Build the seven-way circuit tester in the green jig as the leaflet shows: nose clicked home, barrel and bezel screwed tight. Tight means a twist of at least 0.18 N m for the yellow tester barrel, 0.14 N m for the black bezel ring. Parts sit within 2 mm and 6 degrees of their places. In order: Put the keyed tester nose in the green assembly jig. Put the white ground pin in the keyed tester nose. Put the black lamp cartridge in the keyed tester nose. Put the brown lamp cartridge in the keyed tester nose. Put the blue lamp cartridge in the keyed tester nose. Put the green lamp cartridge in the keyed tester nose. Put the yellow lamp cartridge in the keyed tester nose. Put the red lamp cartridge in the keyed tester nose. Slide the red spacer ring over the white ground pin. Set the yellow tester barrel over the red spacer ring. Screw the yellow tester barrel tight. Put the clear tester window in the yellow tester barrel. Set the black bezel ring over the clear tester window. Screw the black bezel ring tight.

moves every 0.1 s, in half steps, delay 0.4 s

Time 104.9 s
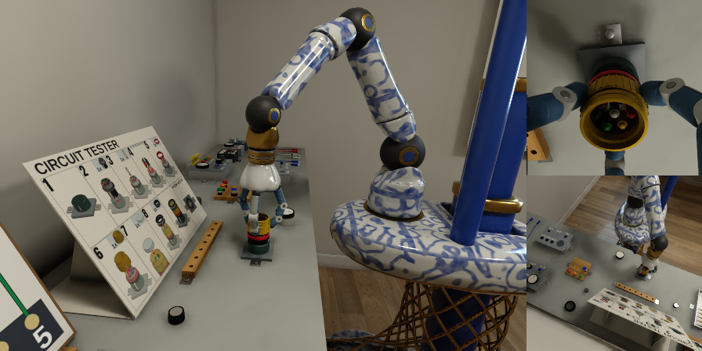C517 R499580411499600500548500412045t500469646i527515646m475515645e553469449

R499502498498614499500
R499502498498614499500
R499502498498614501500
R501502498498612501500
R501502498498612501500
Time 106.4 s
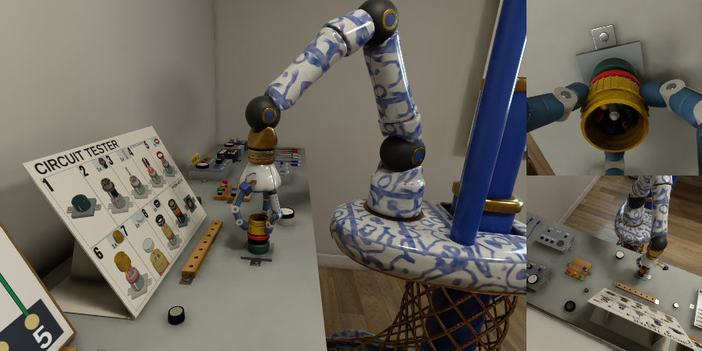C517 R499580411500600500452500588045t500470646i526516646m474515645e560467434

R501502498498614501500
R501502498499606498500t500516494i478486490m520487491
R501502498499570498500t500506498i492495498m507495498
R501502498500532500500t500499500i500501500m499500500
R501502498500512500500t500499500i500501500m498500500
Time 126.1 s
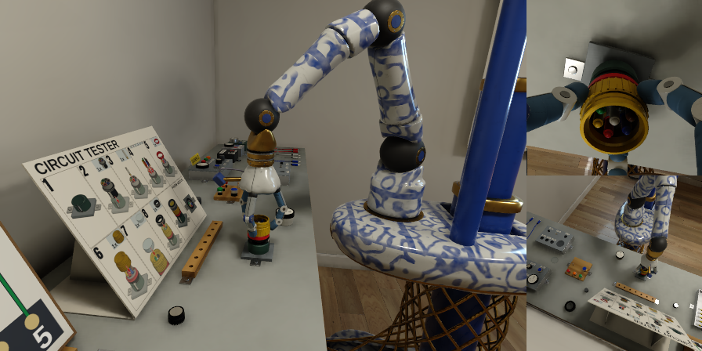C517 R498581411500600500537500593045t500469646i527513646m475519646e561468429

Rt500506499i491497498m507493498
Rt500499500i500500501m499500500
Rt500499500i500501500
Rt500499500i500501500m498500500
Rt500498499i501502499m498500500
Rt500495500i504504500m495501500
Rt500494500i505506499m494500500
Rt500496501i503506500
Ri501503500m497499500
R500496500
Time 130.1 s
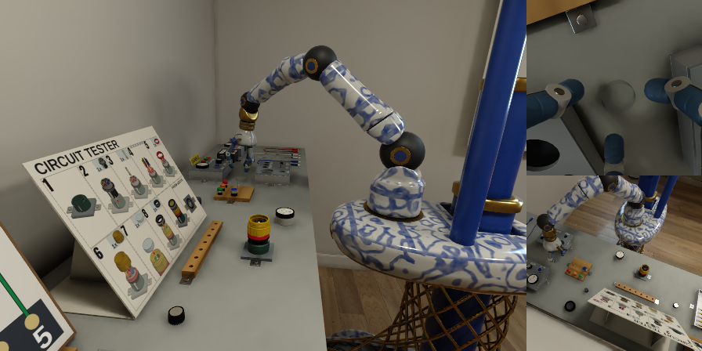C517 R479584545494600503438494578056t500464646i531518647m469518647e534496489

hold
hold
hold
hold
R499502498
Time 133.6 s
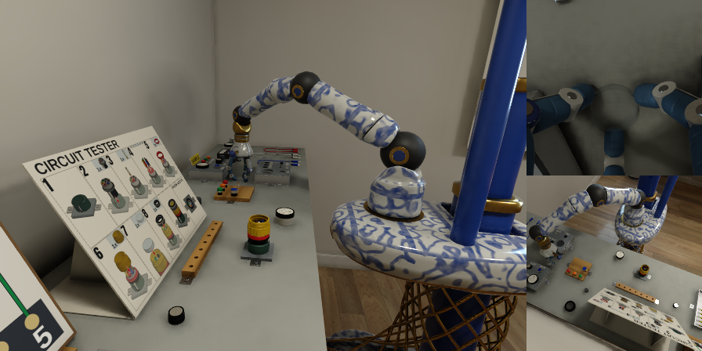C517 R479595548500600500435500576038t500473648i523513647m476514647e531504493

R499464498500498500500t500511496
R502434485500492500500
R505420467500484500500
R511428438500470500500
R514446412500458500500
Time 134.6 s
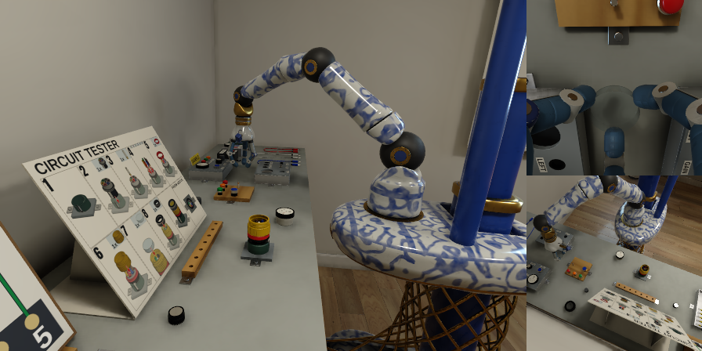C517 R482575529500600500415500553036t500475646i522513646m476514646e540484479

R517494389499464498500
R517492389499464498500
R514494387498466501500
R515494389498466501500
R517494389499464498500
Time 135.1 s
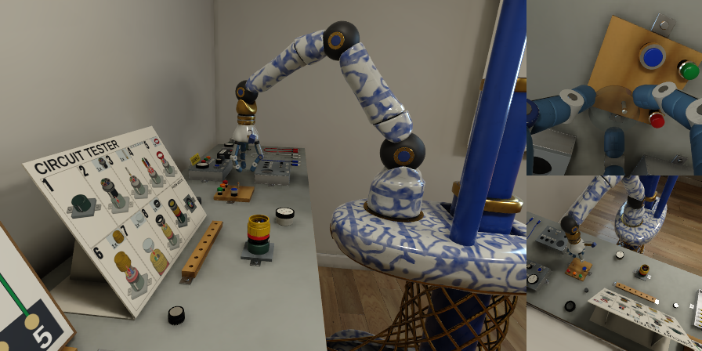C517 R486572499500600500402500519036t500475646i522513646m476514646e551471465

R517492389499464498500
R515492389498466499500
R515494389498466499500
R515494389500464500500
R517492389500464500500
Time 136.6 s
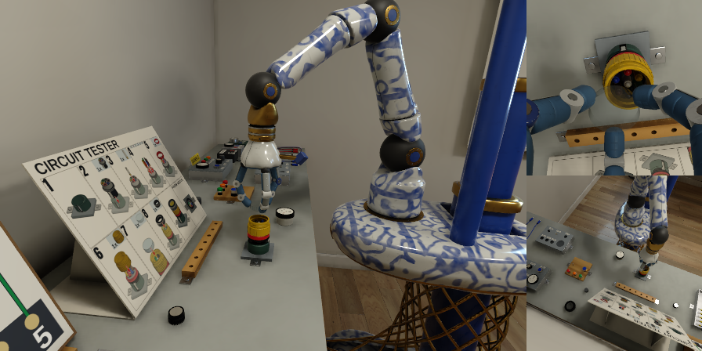C517 R499569412500600500432501427036t500475646i522513646m476514646e562465443

hold
R499500502
R499504502
R499508502
R498510501
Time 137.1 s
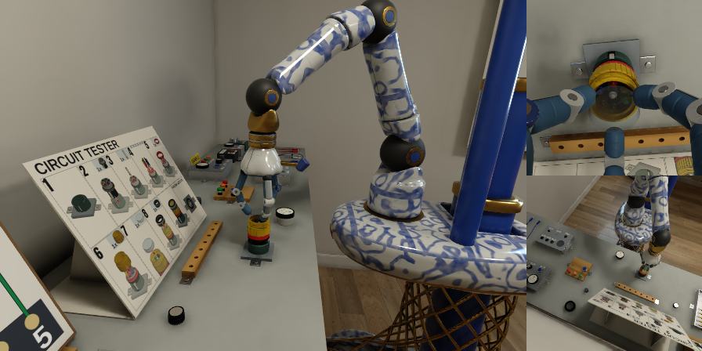C517 R499571411500600500434500425036t500475646i522513646m476514646e561465442

R500510500
R500510500
R500500500
Rm515493494
hold
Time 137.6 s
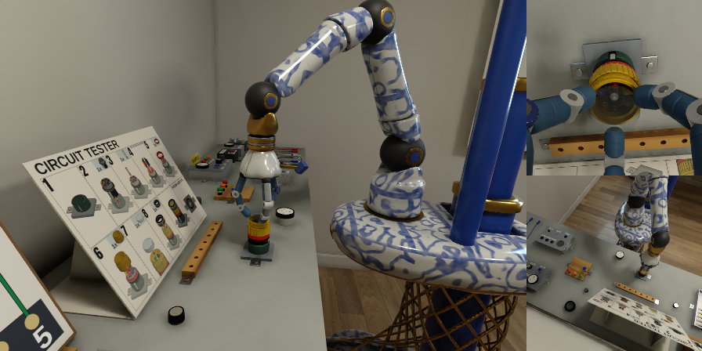C517 R499573411500600500433500425036t500475646i522513646m476514646e560466442

hold
hold
hold
Rt500508497i489494496m512494495
Rt500503499i496498499m505498499
Rt500499500i501500500m499500500
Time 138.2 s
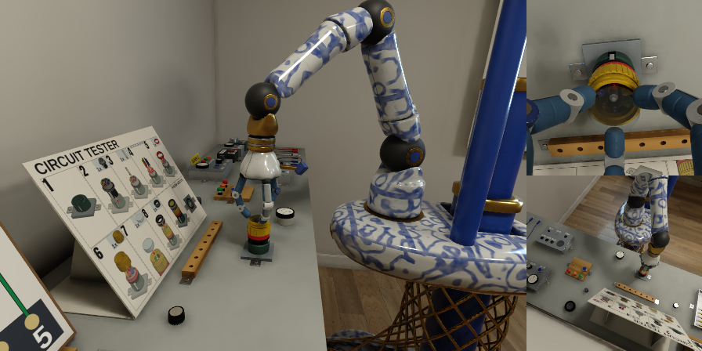C517 R499573411500600499433500425036t500475646i522513646m476514646e560466442

Rt500499500i501500500m499501500
Rt500498500i501501500m498501500
R501498502t500498500i501501500m498501500
Rt500496500i503502500m497502500
Rm498501500
Rt500497500i503502500
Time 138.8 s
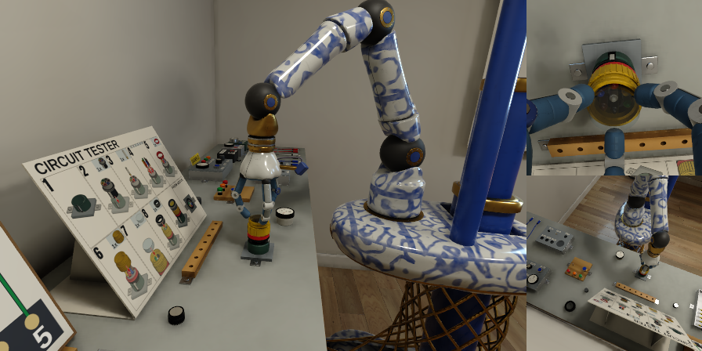C517 R499573411500600500433500425040t500473646i524514646m475515646e560466442

hold
Rt500499500
hold
Ri501500500
hold
hold
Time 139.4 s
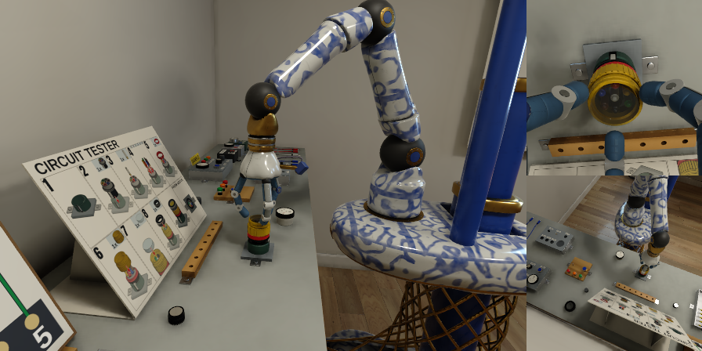C517 R499573411500600500433500425048t500468647i528516647m472516647e560466442

R502480499501500502500
R504460499498500509500
R516446499486500531500
R527442500477500551500
R530450502476500553500
R523466501481500543500
R511484501490500524500
R502496501496500507500
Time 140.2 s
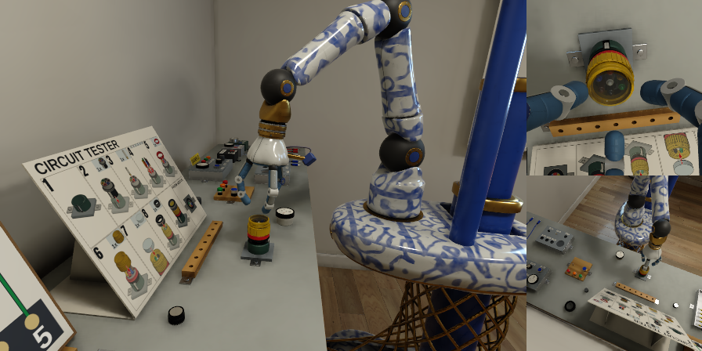C517 R502561411473596488437473427049t500468647i528516647m472516647e579460446

R498500501
hold
hold
hold
B501498505
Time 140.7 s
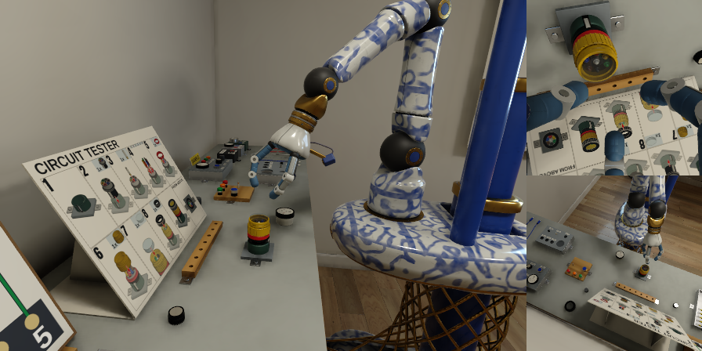C517 R504558411458589482442459430049t500468647i528516647m472516647e594458449

B505491518
B510482535
B514474550
B516470559
B516470560
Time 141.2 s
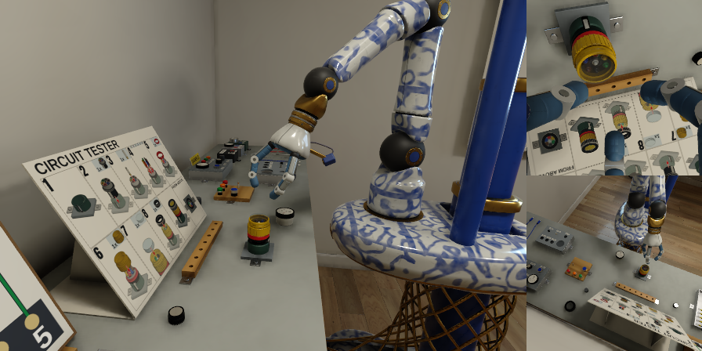C517 R504557409459589481445459427049t500468647i528516647m472516647e593458450

B515473554
B512478542
B507487526
hold
hold
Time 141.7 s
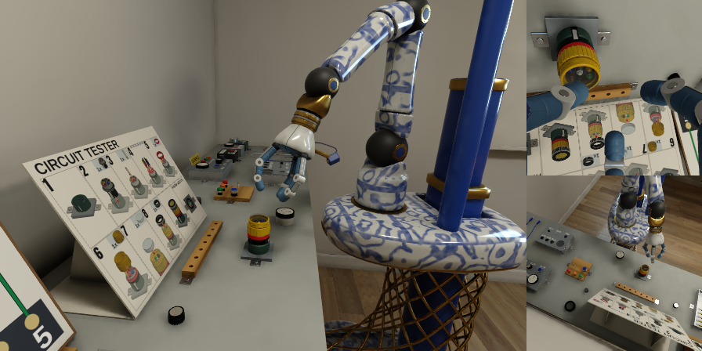C517 R508557405464589472461459417049t500468647i528516647m472516647e587458463

hold
hold
hold
hold
R496500520504498502500t500495500i504502500m496502500
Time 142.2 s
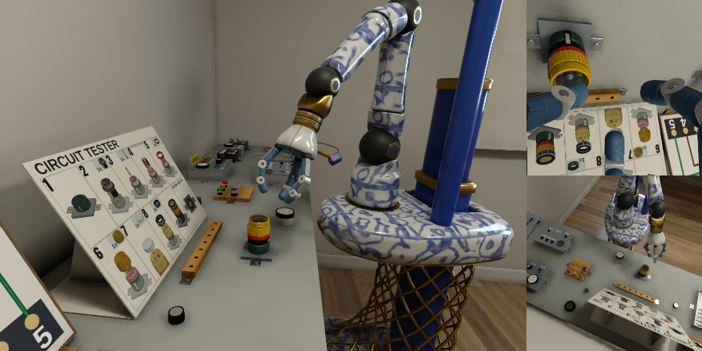C517 R509557404465589471464459416049t500468647i528516647m472516647e585458466

R490500542508494504500t500490500i509505500m491505500
R483498566514490506500t500489500i509506500m490505500
R477498586518488508500m493504500
R475500600520486508500
R473500606522484508500
R471500606524486508500i501500500
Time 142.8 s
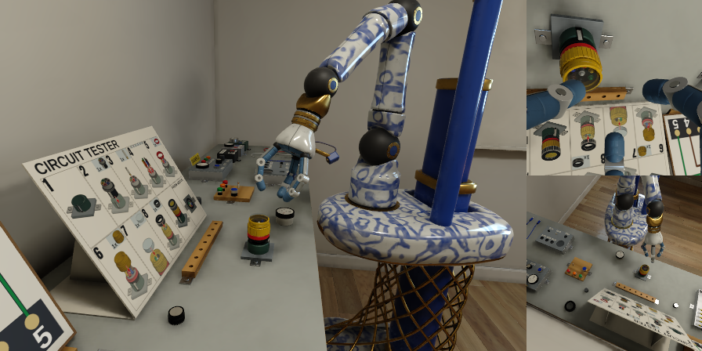C517 R507558411464590474467462413061t500461647i533519647m467519647e587458467

R471500606524486508500
R471500608526484508500
R467500608526484506500
R457504602524484504500
R445508597524484504500
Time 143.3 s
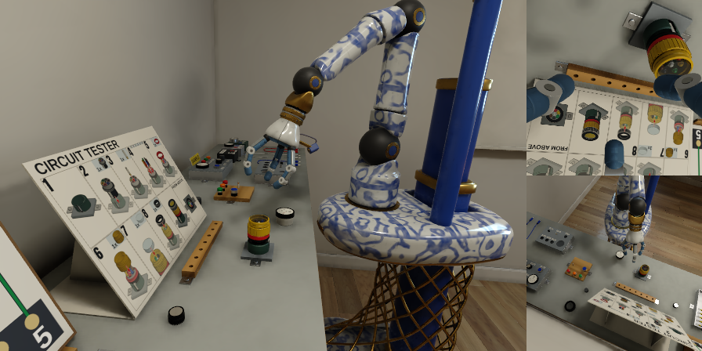C517 R500557439461591486483478404071t500456647i538522647m462522647e591459471

R435512589522482502500
R425514581520480500500
R413518571518478498500
R405522559518478496500
R399524549516480494500
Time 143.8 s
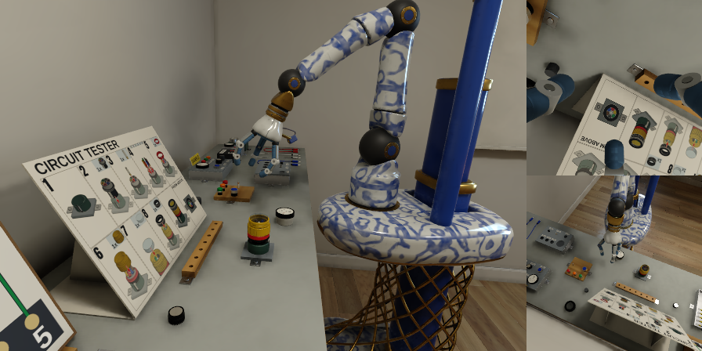C517 R488559467458591498500498400071t500456647i538522647m462522647e582458470

R396524541512480494500
R396526537510480494500
R400528535508482492500
R412530527506486488500
R424530521502492486500
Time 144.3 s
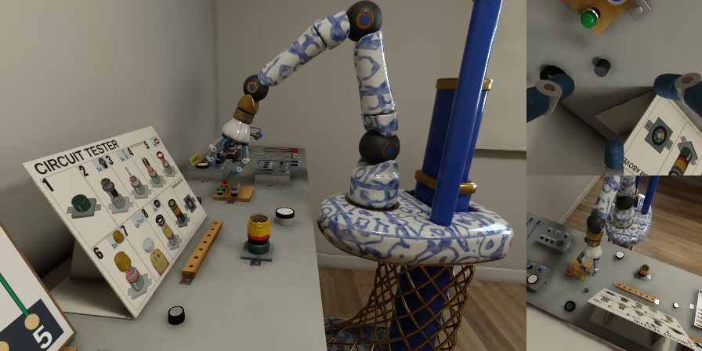C517 R461565485464593504523513404071t500456647i538522647m462522647e552465465

R430532515500496484500
R432534513498498482500
R434536513498498482500
R438538513496500480500
R446538509496500484500
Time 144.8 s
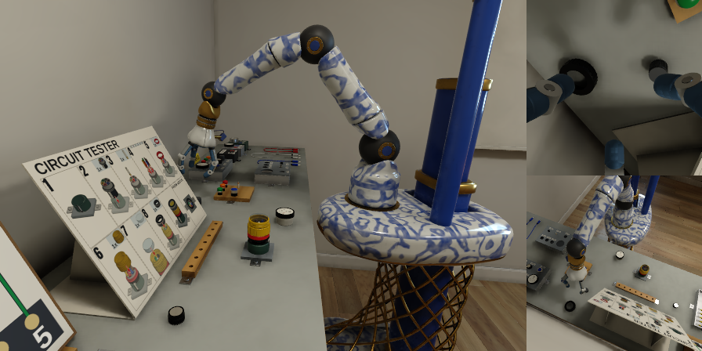C517 R440572492475597504536513407071t500456647i538522647m462522647e526482468

R458538506498500488500
R474534504
R484528502500500498500
R492514500
hold
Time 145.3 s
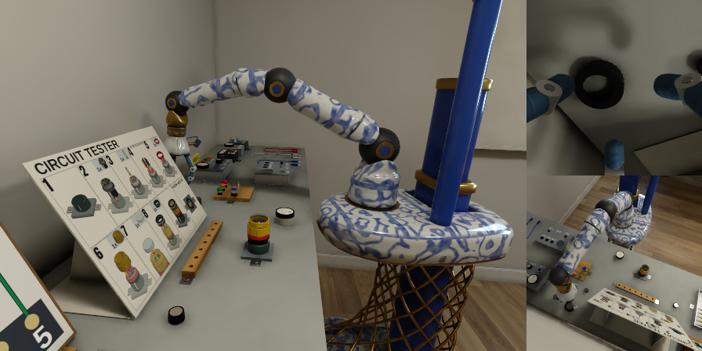C517 R424583494493600501538504408071t500456647i538522647m462522647e506511476

hold
hold
R498500500
hold
R500502502
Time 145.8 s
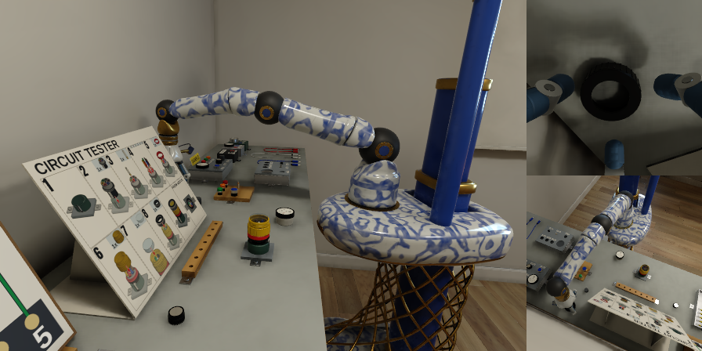C517 R422588495496600501538503408071t500456647i538522647m462522647e504518477

R498506502
R496508502
R496510504498500500500
R498510502
R498510502
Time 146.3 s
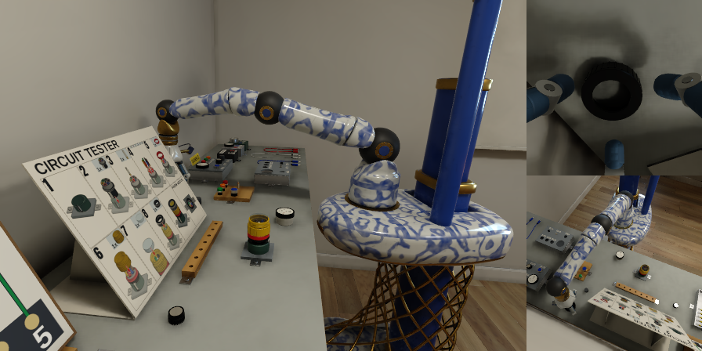C517 R421589495495600501538503408071t500456647i538522647m462522647e504519477

R500512500
R500512500
R500510500
R500510500
R500510500
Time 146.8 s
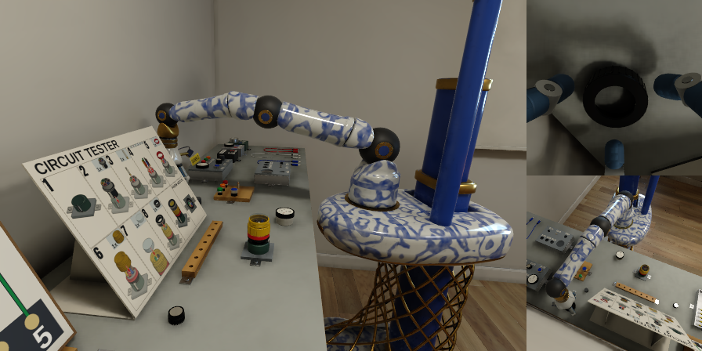C517 R421592495495600500538502408071t500456647i538522647m462522647e503522478

hold
hold
hold
Rt500504500i497498500m503498500
Rt500505500i496498500m504497500
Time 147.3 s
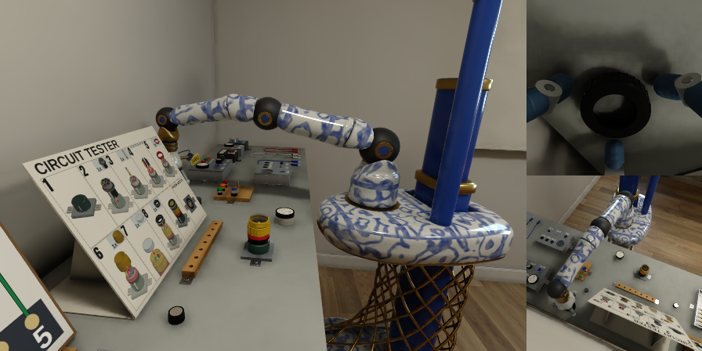C517 R421595495495600500538502408071t500456647i538522647m462522647e503522478

Rt500505500i496498500m504497500
Rt500505500i496498500m504498500
Rt500505500i496498500m505498500
Rt500505500i496498500m505498500
Rt500505500i496497500m505497500
Rt500505500i496497500m504497500
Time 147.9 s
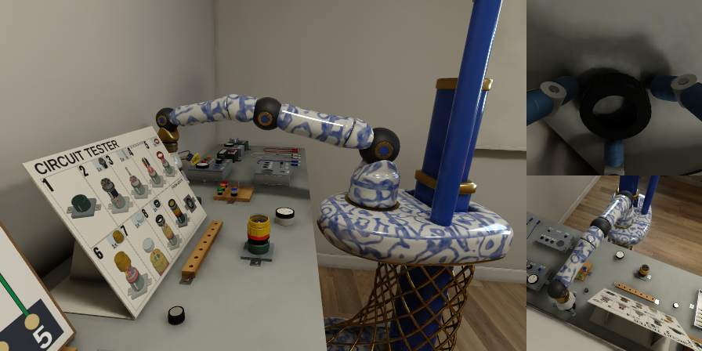C517 R421595495495600500538502408062t500462647i534520647m466519647e503522478

Rt500505499i493496498m507496498
Rt500513495i483490493m517490493
Rt500521491i474485487m526485487
Rt500522491i473484487m527484486
R502494500i473485488m527485487
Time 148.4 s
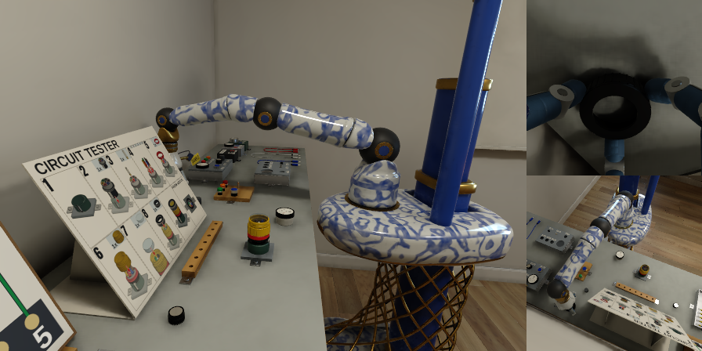C517 R421595495495600500538502408053t500467647i531518647m470517647e503522478

R504476500
R510458498
R528450494500498500500
R546446491
R560442489500496500500
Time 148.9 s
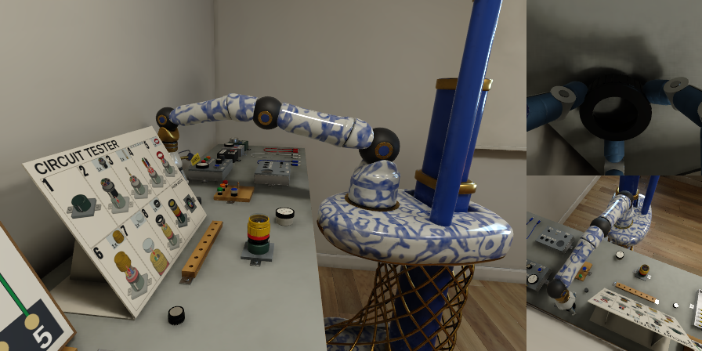C517 R421591495495600500538502408050t500468646i529517646m471517646e503521478

R566446489
R570452489502494498500
R578458487502488498500
R592464487500482498500e572420481
R604472487500476498500
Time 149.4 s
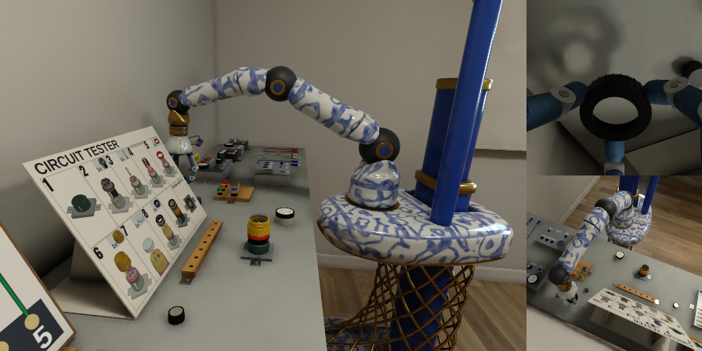C517 R434578493494600500540502408050t500468646i529517646m471517646e514496473

R612482487500470498500
R614486483500466498500
R612488473500462498500
R606490457502460498500
R593492437502456496500
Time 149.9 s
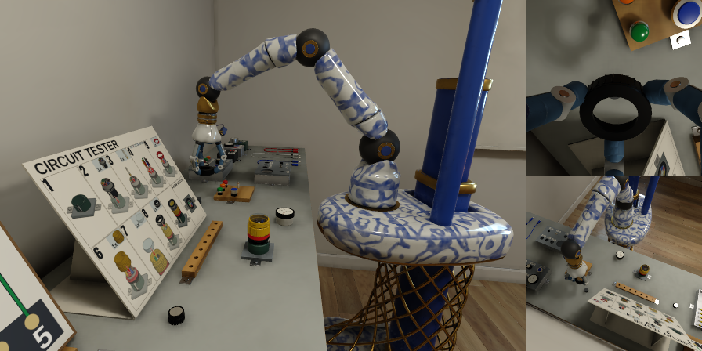C517 R460569489494600499557503418050t500468646i529517646m471517646e536474470

R577494417500454496500
R557496403500454498500
R539498392500454498500
R527498386500456498500
R521498384500458498500
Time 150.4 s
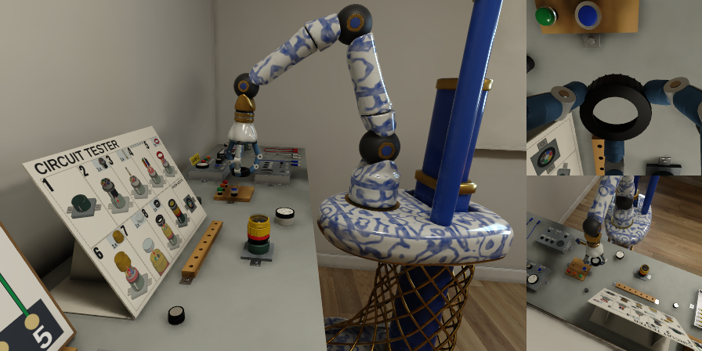C517 R488567472495600498586503449050t500468646i529517646m471517646e560462468

R519498384500458498500
R519498384498458498500
R517500384498458500500
R515502386498460500500
R509504394498466500500
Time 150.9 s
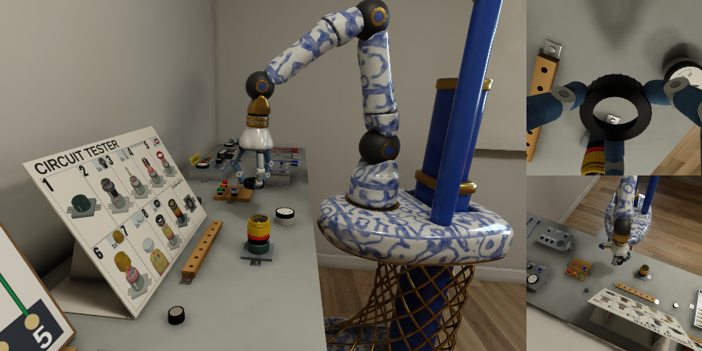C517 R496566441497600497599503489050t500468646i529517646m471517646e565461463

R505508412498472500500
R501516444498482500500
R500520474498492500500
R500512492
R500504498i473486488m528486487
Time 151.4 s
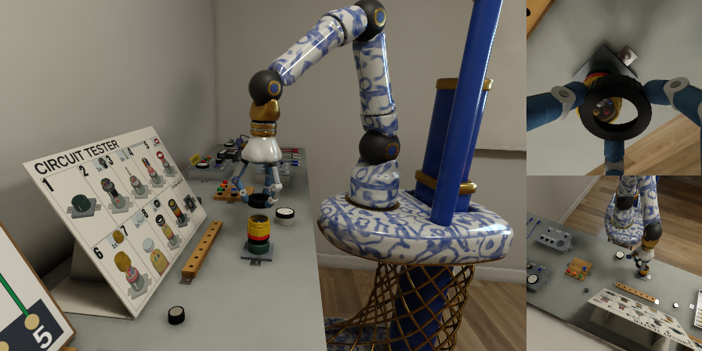C517 R499567415498600497598503520050t500468646i529517646m471517646e559463456

hold
hold
hold
R498504502
R496508502
R496510500
